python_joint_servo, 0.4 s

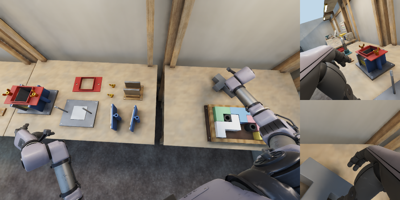R joints -7 49 71 13 -59 82, 345 -727 103, 1 1 -100, 17 -98 -1, 73, tips 15 3 124, 24 90 125, 5 91 126, -11 40 66, -27 38 60. L joints 1 16 105 -19 -57 64, 536 423 233, 45 1 -89, -61 -72 -32, 96, tips 15 12 123, 26 -105 124, 5 -106 125, -16 -106 122, -40 -102 103. Torso joints 640. Base. Camera 210 -25 877, 32 -16 -93, -45 -89 0
right.servo_j([-0.125, 0.848, 1.238, 0.236, -1.035, 1.432])
right.gripper.move(0.073)
right.move_thumb(0.015, 0.003, 0.124)
right.move_index(0.024, 0.090, 0.125)
right.move_middle(0.005, 0.091, 0.126)
right.move_ring(-0.011, 0.040, 0.066)
right.move_little(-0.027, 0.038, 0.060)
left.servo_j([0.011, 0.284, 1.829, -0.333, -1.001, 1.116])
left.gripper.move(0.096)
left.move_thumb(0.015, 0.012, 0.123)
left.move_index(0.026, -0.105, 0.124)
left.move_middle(0.005, -0.106, 0.125)
left.move_ring(-0.016, -0.106, 0.122)
left.move_little(-0.040, -0.102, 0.103)
torso.move(0.640)
base.move(0.000, 0.000, 0.000)

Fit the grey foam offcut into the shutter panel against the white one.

right.servo_j([-0.093, 0.815, 1.190, 0.197, -1.014, 1.406])
right.move_thumb(0.015, 0.002, 0.124)
right.move_middle(0.005, 0.090, 0.126)
left.servo_j([0.011, 0.285, 1.830, -0.331, -1.002, 1.115])
